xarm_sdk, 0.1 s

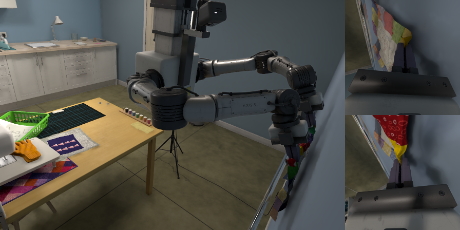R 664 -188 580, 50 1 -87, 87 1 50, 2. L 668 28 615, 50 1 -87, 87 1 50, 2. Base. Camera 668 -842 946, -52 72 -46, 78 62 9
right.set_servo_cartesian([664.0, -188.4, 579.8, 150.2, -0.2, 90.5])
right.set_gripper_position(20)
left.set_servo_cartesian([667.6, 28.0, 615.1, 150.1, 0.0, 90.8])
left.set_gripper_position(16)
base.move(0.0, 0.0, 0.0)

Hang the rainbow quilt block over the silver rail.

right.set_servo_cartesian([652.6, -189.2, 552.5, 147.7, -0.1, 91.0])
right.set_gripper_position(0)
left.set_servo_cartesian([656.1, 28.3, 587.9, 147.6, 0.1, 90.8])
left.set_gripper_position(0)
base.move(-0.1, 0.0, 0.0)
